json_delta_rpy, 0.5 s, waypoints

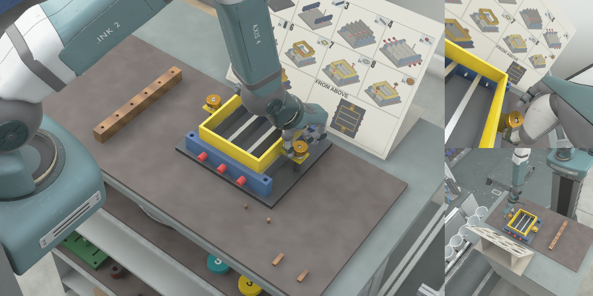R 558 -179 85, 0 -1 -100, 94 -35 0, 28, tips 14 16 125, 15 75 125, 7 43 74. Base. Camera -243 -624 1079, 52 42 -74, 63 -78 0

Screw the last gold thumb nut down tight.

{"arm": {"position": {"x": 29.9, "y": -3.3, "z": -0.1}, "rotation": {"roll": 0.0, "pitch": -0.4, "yaw": 0.4}, "grip": 0.23, "thumb": {"thumb_x": 1.7, "thumb_y": 7.1, "thumb_z": -1.0}, "index": {"index_x": 0.0, "index_y": 1.0, "index_z": 0.0}, "middle": {"middle_x": 0.0, "middle_y": 0.4, "middle_z": -0.3}}, "base": {"forward": 0.0, "left": -0.2, "turn_left": 0.0}}
